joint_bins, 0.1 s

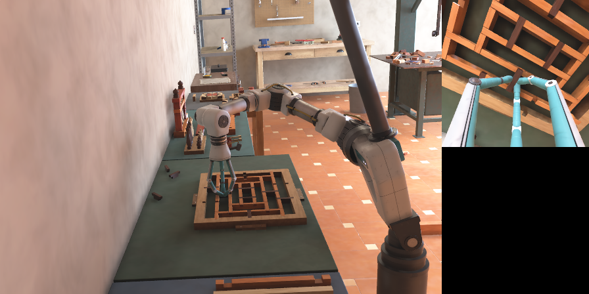R joints 135 50 -113 96 -75 88 134, 602 -232 28, -2 -4 -100, 3 100 -4, 6, tips 0 -13 198, 5 6 197, -3 7 197. Torso joints 129. Base. Camera 548 1380 710, 3 -96 -29, -100 -1 -6

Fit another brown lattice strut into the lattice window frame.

133 129 125 132 127 126 128 26 128 128 128 128 128 128 128 128 128 125 128 128 128
